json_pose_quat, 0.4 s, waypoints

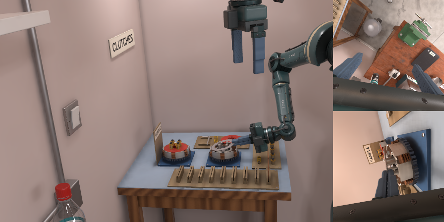R 345 -409 73, 90 -38 -22, -20 9 -98, 1. L 516 212 538, 0 0 -100, 0 100 0, 110. Base. Camera 823 1022 724, -14 -94 -31, -98 18 -9
{"right": {"position": [0.345, -0.409, 0.073], "rotation": [0.345, -0.430, 0.652, -0.520], "gripper": 0.001}, "left": {"position": [0.516, 0.212, 0.538], "rotation": [0.001, 0.000, 1.000, 0.000], "gripper": 0.110}, "base": [0.000, 0.000, 0.000]}

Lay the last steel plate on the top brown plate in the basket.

{"right": {"position": [0.344, -0.408, 0.067], "rotation": [0.345, -0.431, 0.652, -0.519], "gripper": 0.008}, "left": {"position": [0.516, 0.213, 0.537]}}
